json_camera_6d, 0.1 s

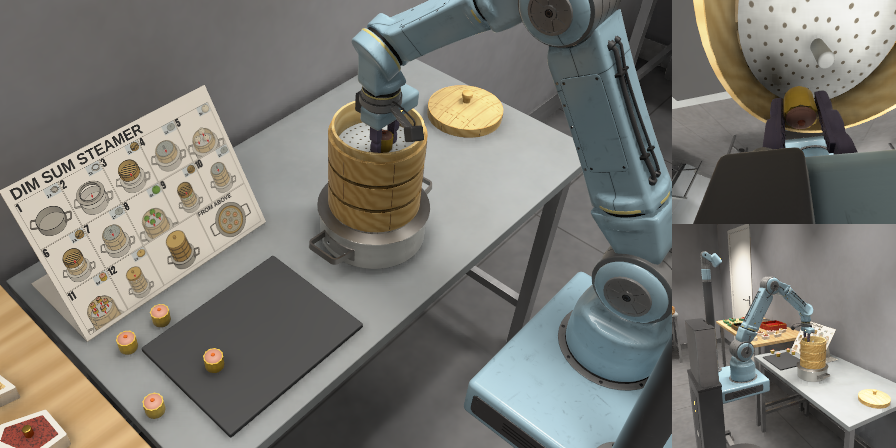R 72 -136 1296, -1 71 71, 70 -50 51, 31. Base. Camera 1085, 1 -71 -70
{"arm": {"position": [0.072, -0.136, 1.296], "rotation": [-0.716, -0.498, 0.490, 0.699, -0.500, 0.512], "gripper": 0.031}, "base": [0.000, 0.000, 0.000]}

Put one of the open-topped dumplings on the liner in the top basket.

{"arm": {"position": [0.072, -0.121, 1.309], "rotation": [-0.716, -0.498, 0.490, 0.699, -0.501, 0.511], "gripper": 0.031}, "base": [0.000, 0.000, 0.000]}
